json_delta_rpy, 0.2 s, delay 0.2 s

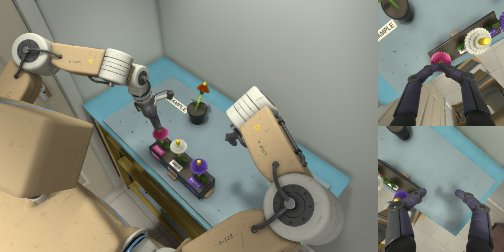R 459 -276 243, 32 12 -94, 34 -94 0, 60, tips 0 -39 146, 0 38 146. L 422 26 189, 13 -12 -98, -70 -72 0, 0, tips 0 5 145, 0 -7 146. Base. Camera -19 -393 917, 52 35 -78, 52 -86 -4

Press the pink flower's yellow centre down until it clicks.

{"right": {"position": {"x": -0.9, "y": 0.1, "z": 0.5}, "grip": 0.48}, "left": {"position": {"x": 3.2, "y": 24.8, "z": 19.0}, "rotation": {"roll": -0.6, "pitch": -0.7, "yaw": 3.0}, "grip": 0.44, "thumb": {"thumb_x": 0.0, "thumb_y": 11.1, "thumb_z": 0.8}, "index": {"index_x": 0.0, "index_y": -15.0, "index_z": 2.2}}}
